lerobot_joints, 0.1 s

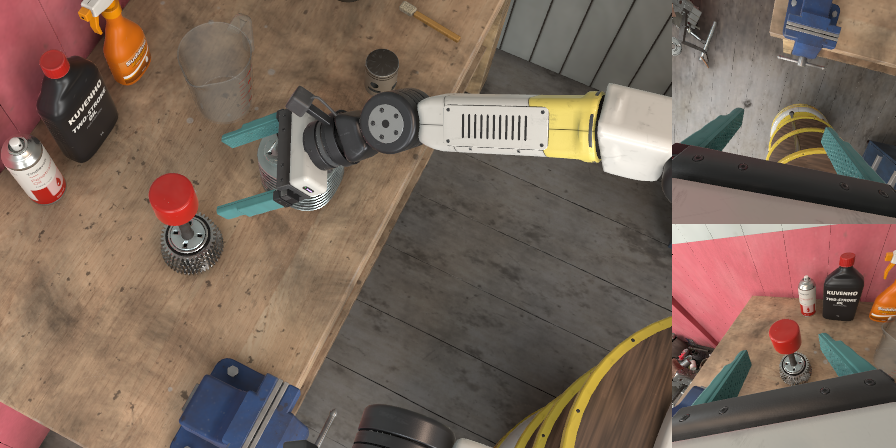R joints -11 34 -5 81 43 18 -58, 856 -11 1144, 74 36 -57, 44 -90 0, 96. L joints 8 5 -1 84 -9 90 -9, 498 285 1250, 0 0 -100, 0 -100 0, 110. Camera 507 380 2155, 17 -35 -92, -89 -45 1
{"right_j1.pos": -11.0, "right_j2.pos": 34.5, "right_j3.pos": -4.9, "right_j4.pos": 80.7, "right_j5.pos": 42.6, "right_j6.pos": 18.0, "right_j7.pos": -57.8, "right_grip.pos": 87, "left_j1.pos": 8.0, "left_j2.pos": 4.9, "left_j3.pos": -0.5, "left_j4.pos": 83.8, "left_j5.pos": -9.0, "left_j6.pos": 89.9, "left_j7.pos": -8.6, "left_grip.pos": 100}

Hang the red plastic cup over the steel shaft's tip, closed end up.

{"right_j1.pos": -11.1, "right_j2.pos": 34.1, "right_j3.pos": -5.3, "right_j4.pos": 80.8, "right_j5.pos": 42.4, "right_j6.pos": 18.5, "right_j7.pos": -57.5, "right_grip.pos": 87, "left_j1.pos": 8.0, "left_j2.pos": 4.9, "left_j3.pos": -0.5, "left_j4.pos": 83.8, "left_j5.pos": -9.0, "left_j6.pos": 89.8, "left_j7.pos": -8.6, "left_grip.pos": 100}
